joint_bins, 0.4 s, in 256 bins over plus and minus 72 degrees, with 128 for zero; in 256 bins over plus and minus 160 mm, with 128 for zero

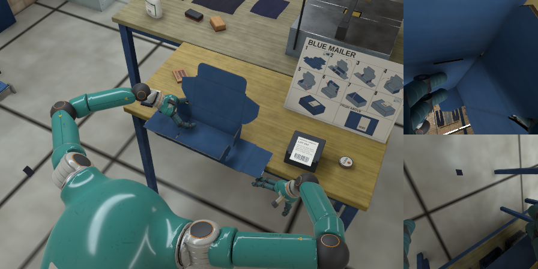R joints 107 100 -91 110 121 -50 -60, 485 -293 731, 8 46 -88, 16 87 47, 126, tips 0 -79 143, 12 78 145, -12 77 144. L joints 80 75 -43 105 -74 39 41, 608 117 836, 38 -77 -52, 92 25 30, 58, tips 0 38 146, 12 -37 146, -12 -37 146. Torso joints 296. Base. Camera -269 -467 1976, 55 34 -77, 52 -86 -1

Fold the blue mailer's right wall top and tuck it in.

136 131 136 135 125 119 147 212 128 144 129 128 111 129 128 113 129 126 130 128 132 123 122 127 116 128 128 128 128 128 128 128 128 128 128 128 128 128
